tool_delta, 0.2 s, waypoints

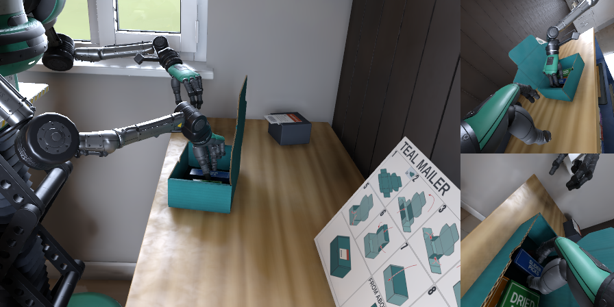R -29 543 1025, 25 97 -3, 13 0 99, 33, tips 15 20 125, 23 68 125, 6 69 125, -10 43 56, -22 41 51. L -108 434 1243, 23 94 -25, -61 34 72, 71, tips 15 -4 125, 24 -89 125, 6 -89 125, -10 -40 66, -21 -40 59. Base. Camera 1419, 2 43 90, 100 -5 0

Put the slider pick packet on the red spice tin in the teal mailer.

R500499502501500500506t500496500i500506500m500504500r500500500l501499501 L500500500500500500501i500500500m500500500r500500500l500500500
